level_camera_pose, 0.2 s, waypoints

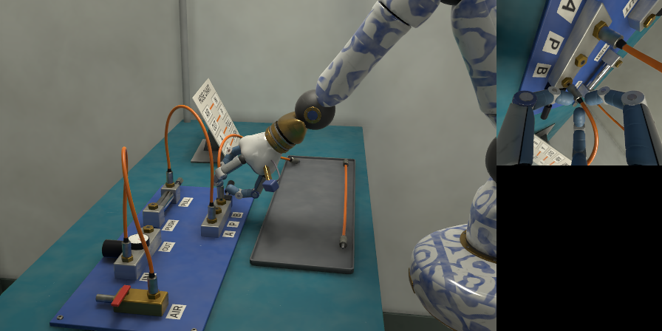R -55 424 1070, -71 67 21, -68 -73 7, 20, tips 0 -18 132, 15 9 132, -15 9 133. Base. Camera 497, 0 34 94, 100 0 0
R486606518429567521432427507020t500500500i500500500m500500500 B500500500

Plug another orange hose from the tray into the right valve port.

R486607517430569520433427516019
